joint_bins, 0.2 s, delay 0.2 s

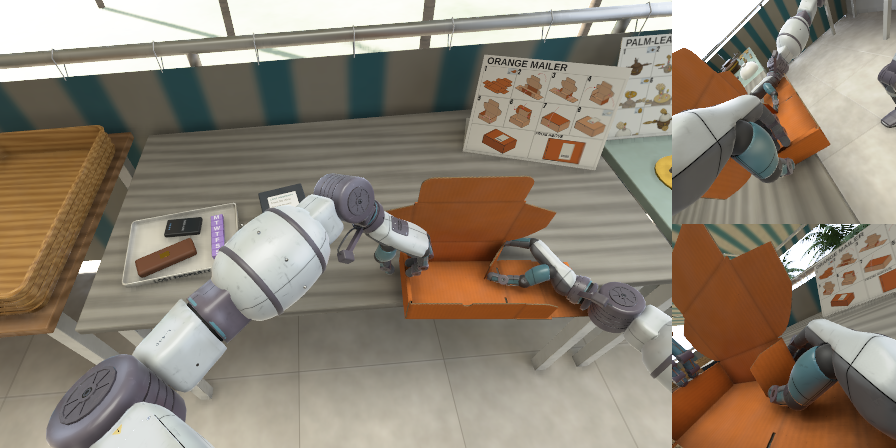R joints 23 38 -30 98 124 -13 -29, 639 -103 800, 20 90 -38, 96 -9 28, 44, tips 28 27 153, 30 93 155, 6 90 154. L joints 64 50 -56 106 89 -67 -53, 602 136 881, 6 -2 -100, 8 100 -1, 23, tips 21 -35 153, 30 -78 154, 6 -79 153. Torso joints 504. Base. Camera 167 278 1590, 63 -1 -78, -7 -100 -4

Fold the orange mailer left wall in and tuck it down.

128 128 128 128 128 128 128 102 128 128 128 128 128 128 128 128 128 128 128 128 129 128 128 129 67 128 130 128 128 125 128 128 125 129 128 128 128 128
